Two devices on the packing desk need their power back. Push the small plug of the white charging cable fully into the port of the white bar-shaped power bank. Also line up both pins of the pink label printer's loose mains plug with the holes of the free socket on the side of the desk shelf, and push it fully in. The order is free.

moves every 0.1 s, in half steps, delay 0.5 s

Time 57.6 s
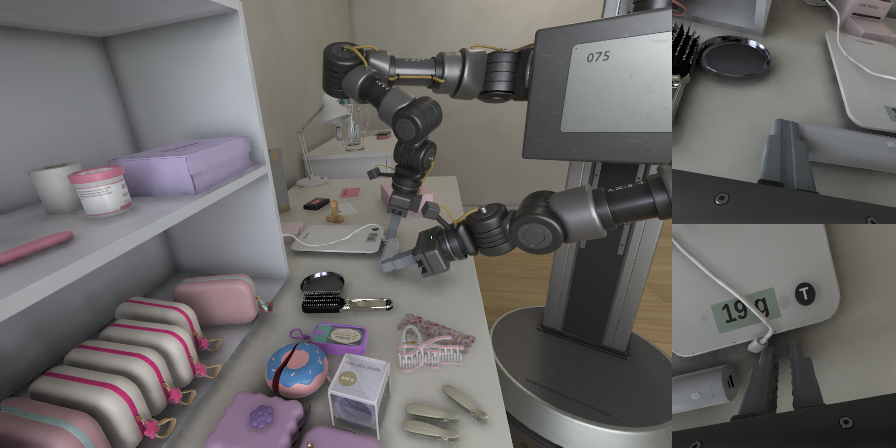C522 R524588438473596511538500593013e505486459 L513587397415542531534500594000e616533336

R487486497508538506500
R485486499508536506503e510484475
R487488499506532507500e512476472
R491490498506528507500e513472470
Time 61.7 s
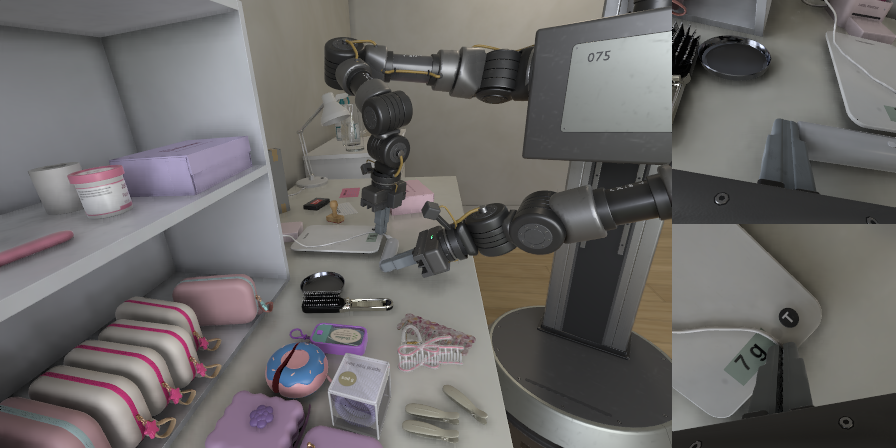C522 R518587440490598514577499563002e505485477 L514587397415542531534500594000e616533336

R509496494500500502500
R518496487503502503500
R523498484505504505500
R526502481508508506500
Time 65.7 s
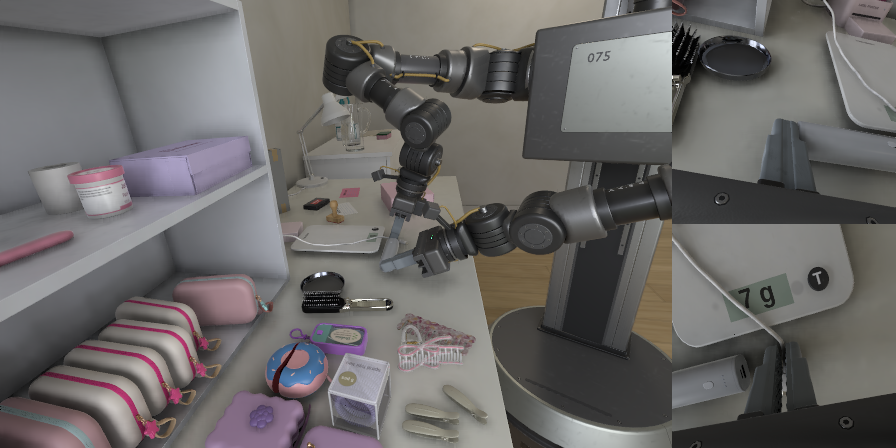C522 R525590434471595511534500594006e505488453 L514587397415542531534500594000e616533336

R508502498495510489500
hold
hold
hold
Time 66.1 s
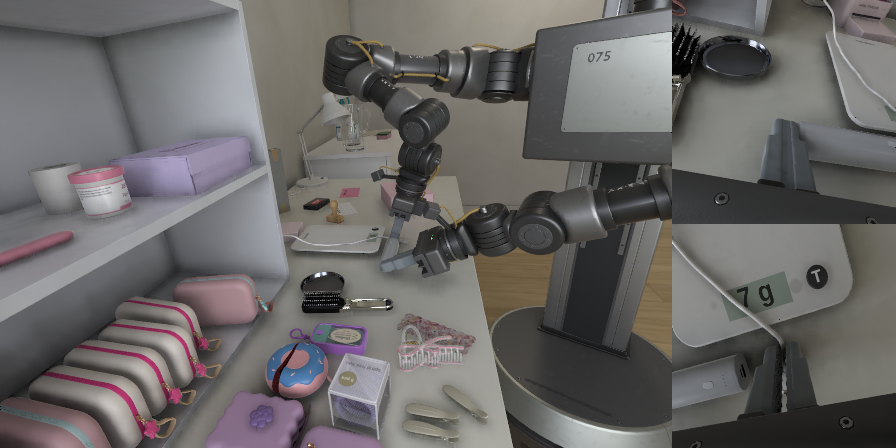C522 R526590434476596510538499593006e505488457 L514587397415542531534500594000e616533336

R500500500498502500494
hold
R502500500500500500500
hold
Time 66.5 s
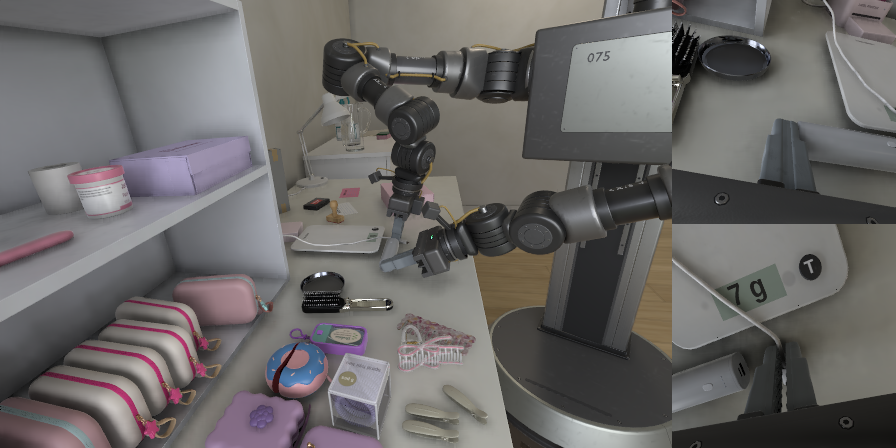C522 R527590433481598509542499591006e505488461 L514587397415542531534500594000e616533336

hold
hold
R500490502497512495500e504484516
R502482501496524491500e503480530
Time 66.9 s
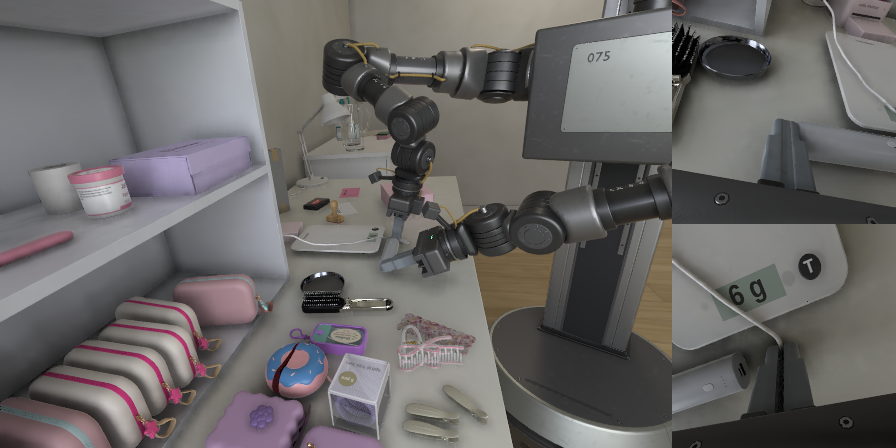C522 R527590433481598509542500591003e504488462 L514587397415542531534500594000e616533336

R500480502494534493500
R501488504495536495500
R500494502495538497500
R500498500495538497500
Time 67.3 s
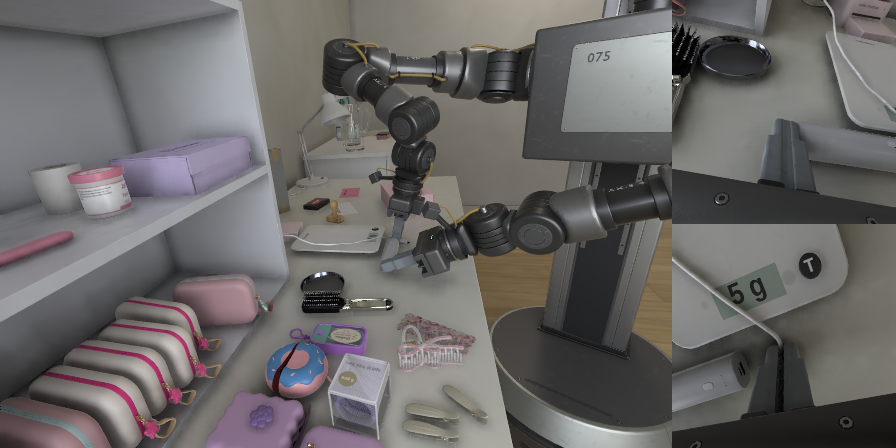C522 R527590433482598509544500590003e505488462 L513587397415542531534500594000e616533336

R500500500496538499500
R500500502496538499500
R500500502498538499500
R500500502498538499500e498516519
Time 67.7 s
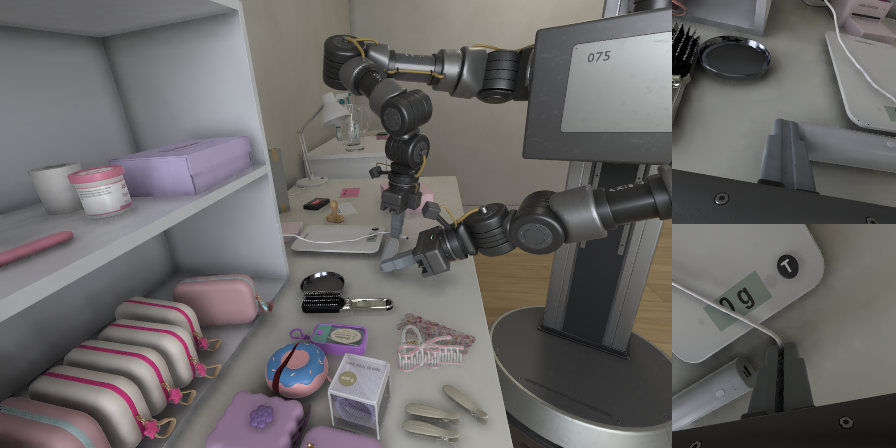C522 R527587434489599509564501576003e505485468 L514587397415542531534500594000e616533336

R500500500496538499500
R500500500496540499500
R498498500496540499500
R500500500496538499500
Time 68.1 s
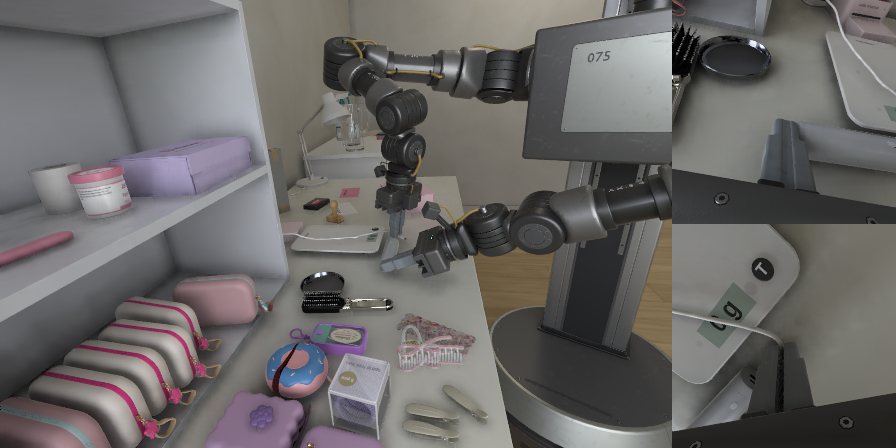C522 R527587434492599509582502557003e505486471 L514587397415542531534500594000e616533336

R500500502496538499500
R500500502498538499500
R500500500496538499500
R500500500496538499500
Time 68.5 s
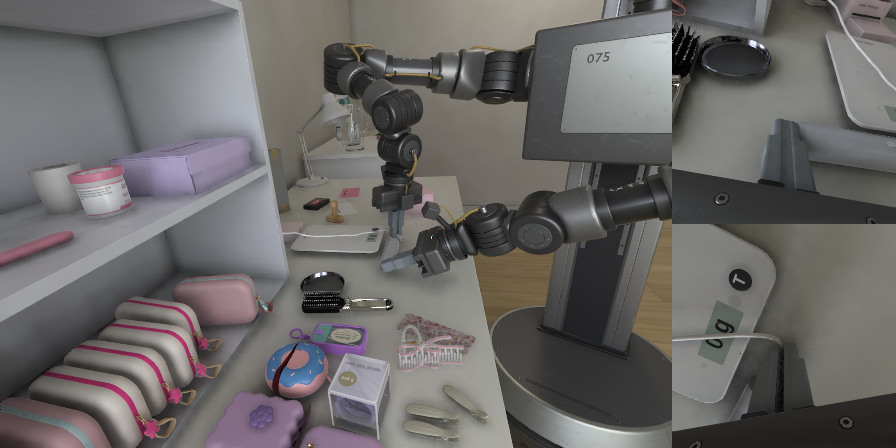C522 R527587434495600508595502532003e505489475 L513587397415542531534500594000e616533335

R500500500496538499500
R500498500496538499500e502498516
R500498500496534499500
R500498500498530499500
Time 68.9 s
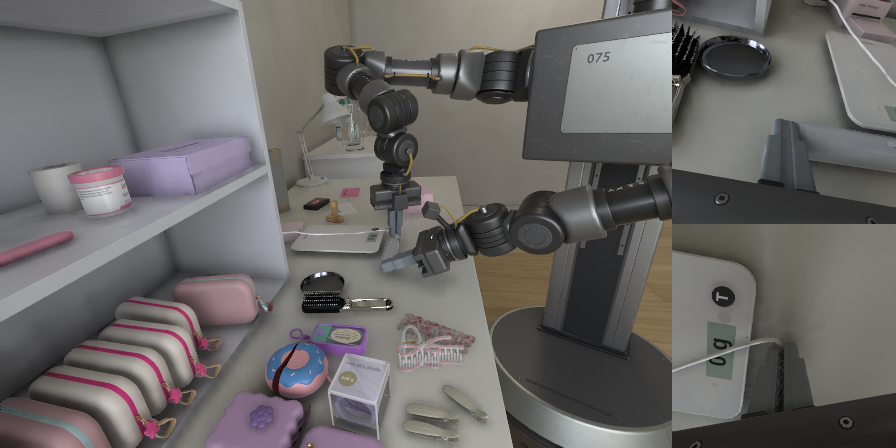C522 R526587434498600506600502503003e505489478 L514587397415542531534500594000e616533335

R500500502500518498500
hold
R500500500
hold
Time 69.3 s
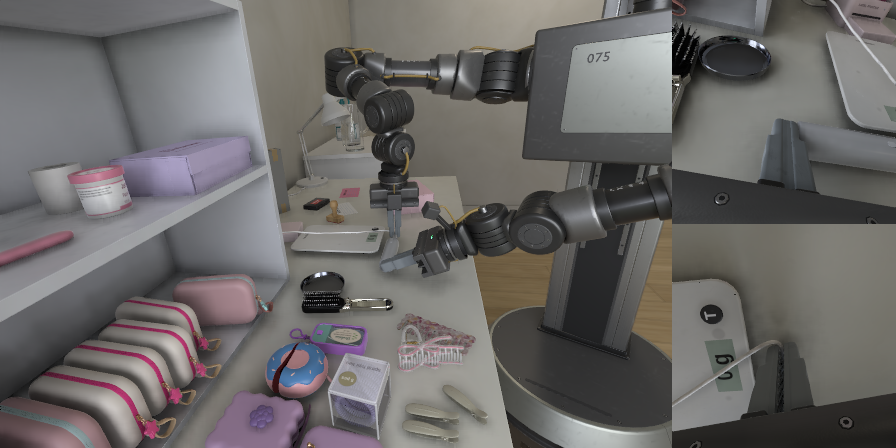C522 R526587434500600503598501480003e505490481 L513587397415542531534500594000e616533336

hold
R501500498500500510500
R500502498501500520500
R499502496502500526500
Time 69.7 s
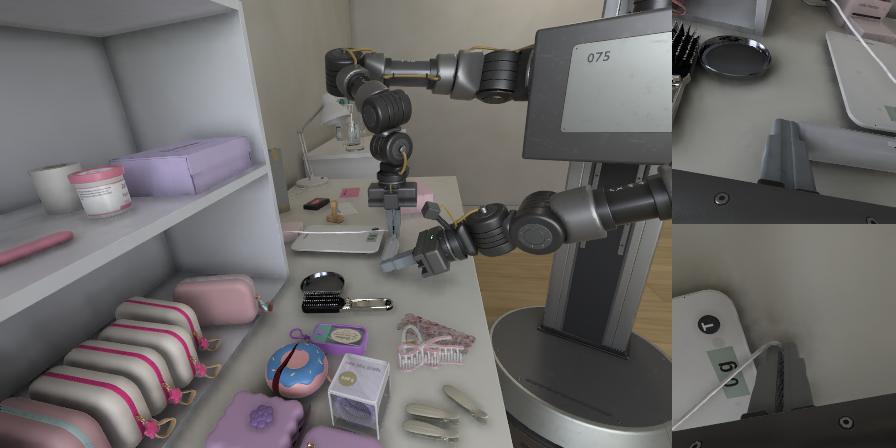C522 R526587434501600503596500473003e506490482 L514587397415542531534500594000e616533336

R499500496502502526500
R500500498504502526500
R500500498504500524500
R501500498502500516500
hold
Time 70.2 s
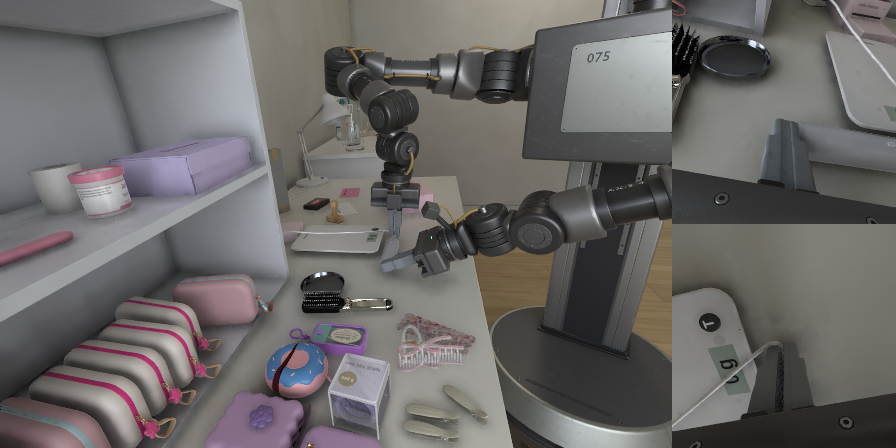C522 R526588434490599503596511473003e505489476 L514587397415542531534500594000e616533336

hold
hold
R500502502501500498500
hold
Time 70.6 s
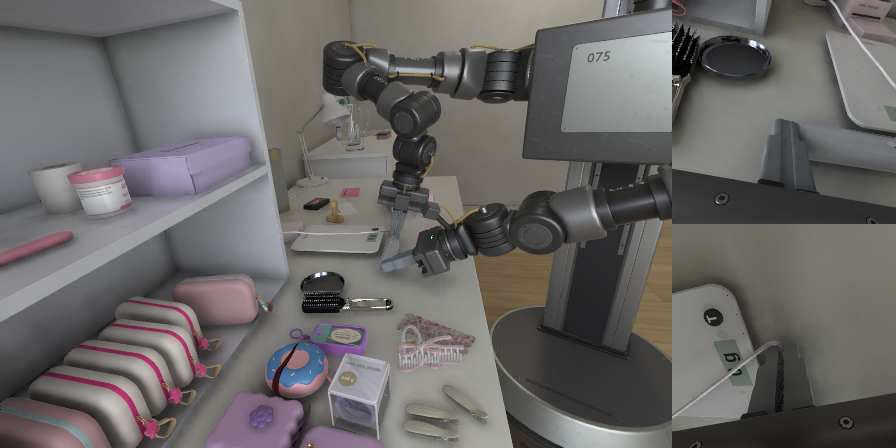C522 R526588433474596505592526472003e504489462 L514587397415542531534500594000e616533336

R500500500502502500500
hold
hold
hold
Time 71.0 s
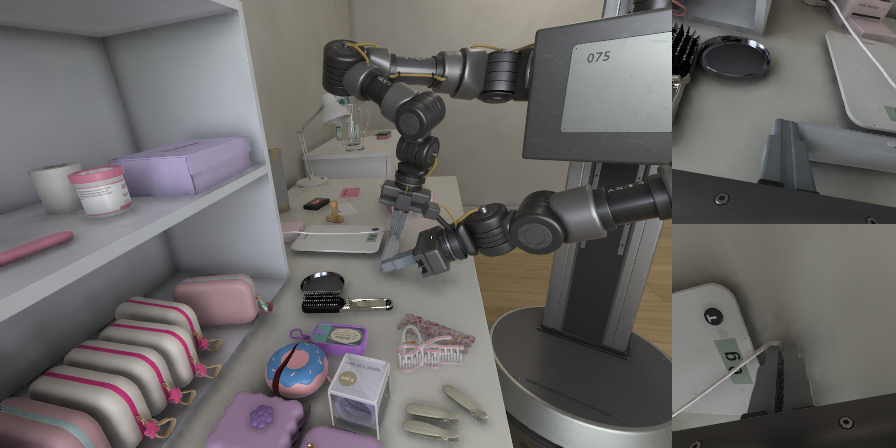C522 R526588434475597505592526472003e504489462 L514587397415542531534500594000e616533336

hold
hold
R501500498
hold
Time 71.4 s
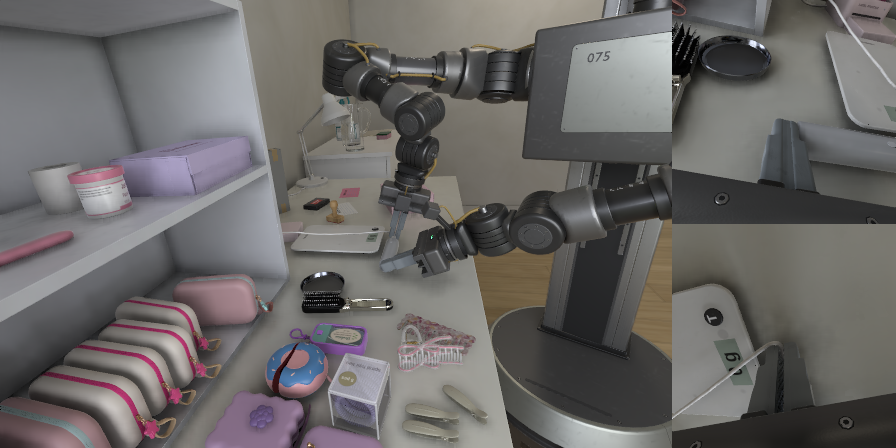C522 R526588434475597507592526472003e505489461 L513587397415542531534500594000e616533336

R499500496
R499500496498500500500 L503500503
R499500494
hold
L501500504
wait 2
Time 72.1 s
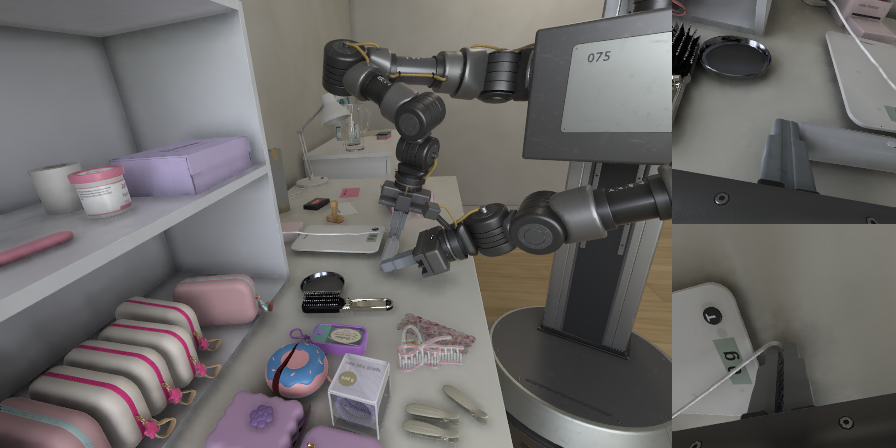C522 R526588433475597506592526472003e505489461 L514587397415542531534500594000e616533336

R502498501 L500500502
R503498503 L500500498
hold
R501500504
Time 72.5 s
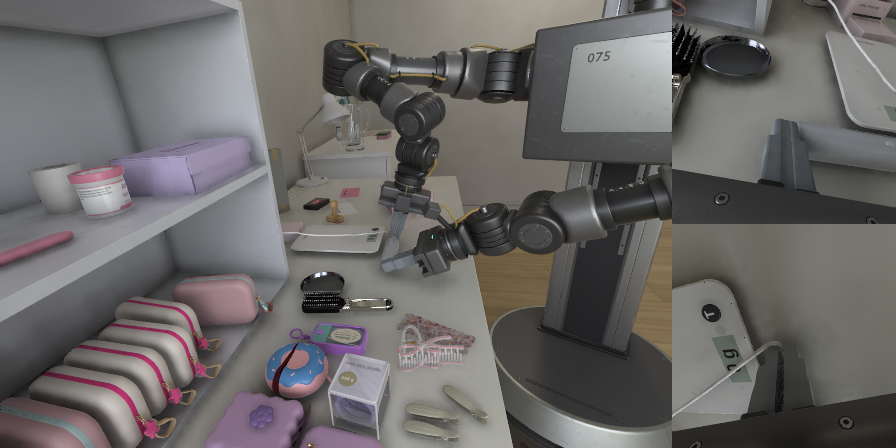C522 R525588433475597506592526471003e505489461 L514587397415542530534500594000e616533336

R500500502e501496498
Re501494498
hold
hold
R499498496
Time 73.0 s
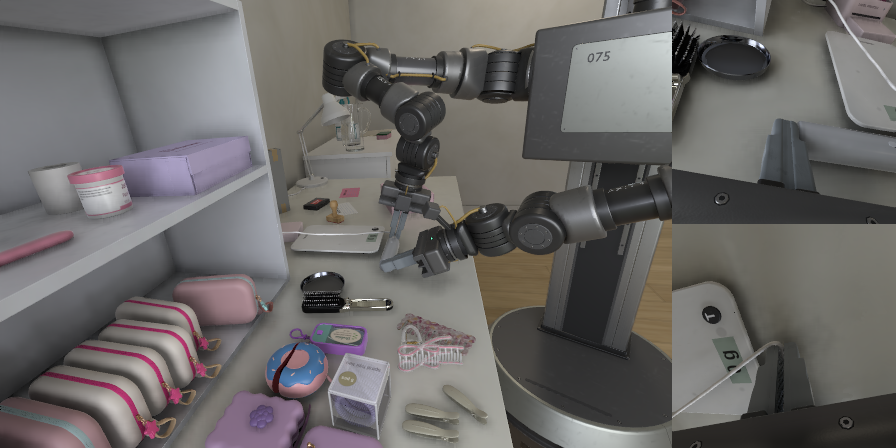C522 R526588433475597506592526471003e504489461 L514587397415542531534500594000e616533336

R498498492 L500498502
R498498490 L501498506
R500500490498500500500 L503498512
R499500488496500501500 L504500517
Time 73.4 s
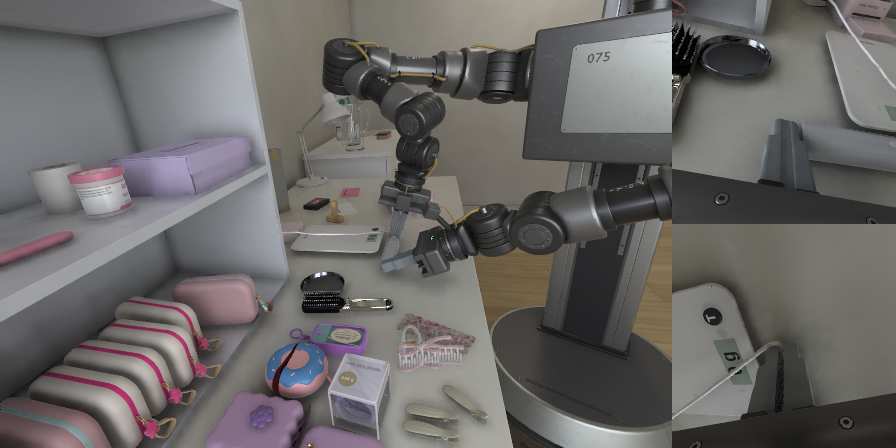C522 R526588433474597506592526471003e505488461 L514587397415542531534500594000e616533335

R497498486494500501500 L508500523
R496498484494500501500 L509500527
R496498484 L507500527
R496498484492498502500
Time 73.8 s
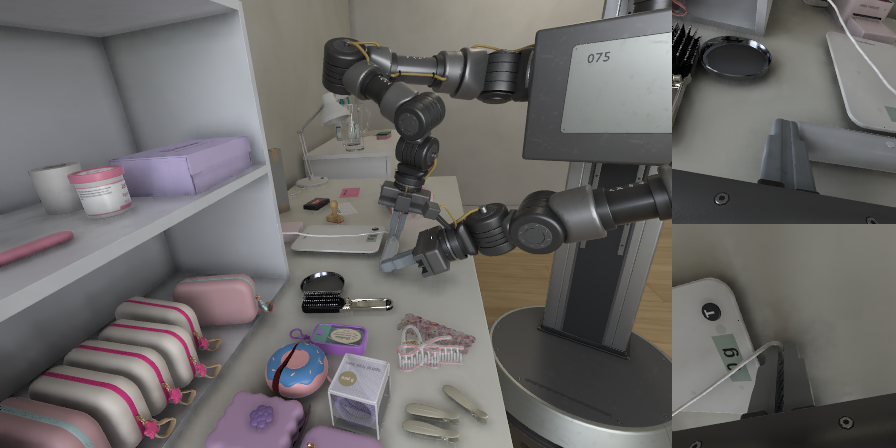C522 R525588432475597506592526471003e505488460 L513587397415542530533500594000e616533336

hold
L509500527
hold
hold
